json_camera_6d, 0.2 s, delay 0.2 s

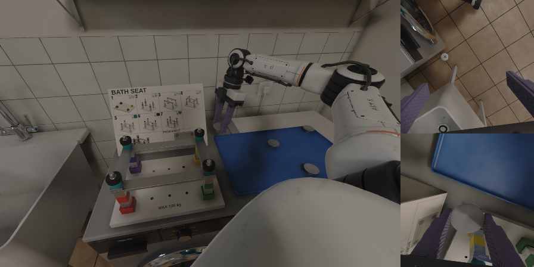R 81 -32 653, -19 83 53, 40 56 -73, 52. L -404 204 119, 0 80 60, -27 58 -77, 128. Base. Head -46 37. Camera 520, 0 -80 -60
{"right": {"position": [0.081, -0.032, 0.653], "rotation": [0.896, -0.072, 0.439, 0.401, 0.557, -0.727], "gripper": 0.052}, "left": {"position": [-0.404, 0.204, 0.119], "rotation": [0.964, 0.158, -0.213, -0.265, 0.583, -0.768], "gripper": 0.128}, "base": [0.000, 0.000, 0.000], "head": [-0.799, 0.648]}

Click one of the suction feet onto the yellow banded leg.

{"right": {"position": [0.034, -0.060, 0.581], "rotation": [0.890, -0.079, 0.450, 0.414, 0.552, -0.724], "gripper": 0.043}, "left": {"position": [-0.404, 0.204, 0.119], "rotation": [0.964, 0.159, -0.213, -0.265, 0.583, -0.768], "gripper": 0.128}, "base": [0.000, 0.000, 0.000], "head": [-0.799, 0.648]}
